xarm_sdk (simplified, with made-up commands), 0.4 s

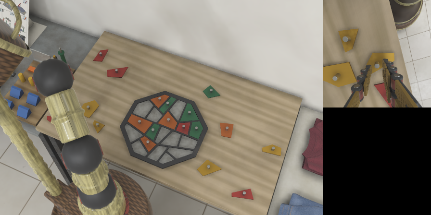R 257 392 57, 0 0 -100, -100 5 0, 25. Base. Camera -194 -434 1550, 42 32 -85, 59 -81 -1
arm.set_servo_cartesian([257.0, 391.9, 56.8, -179.8, 0.1, -92.9])
arm.set_gripper_position(158)
base.move(0.0, 0.0, 0.0)

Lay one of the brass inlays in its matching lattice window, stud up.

arm.set_servo_cartesian([257.8, 392.2, 35.8, -179.8, 0.2, -92.9])
arm.set_gripper_position(0)
